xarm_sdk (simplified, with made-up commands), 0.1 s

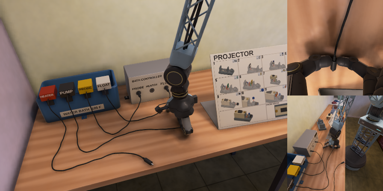R 595 -118 3, -7 -9 -99, 63 -77 3, 9, tips 0 -19 157, 30 121 160, 0 13 159, -30 119 162. Camera 403 504 617, 42 -71 -56, -88 -47 -7
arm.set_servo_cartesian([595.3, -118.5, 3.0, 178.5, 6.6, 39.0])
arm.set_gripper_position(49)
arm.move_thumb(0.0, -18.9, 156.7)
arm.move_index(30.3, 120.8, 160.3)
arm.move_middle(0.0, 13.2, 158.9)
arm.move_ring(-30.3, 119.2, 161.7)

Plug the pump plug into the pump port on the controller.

arm.set_servo_cartesian([595.0, -118.3, 2.3, 178.6, 6.7, 39.1])
arm.set_gripper_position(0)
arm.move_thumb(0.0, -13.0, 154.2)
arm.move_index(30.3, 112.6, 166.4)
arm.move_middle(0.0, 4.3, 154.5)
arm.move_ring(-30.3, 111.3, 167.6)
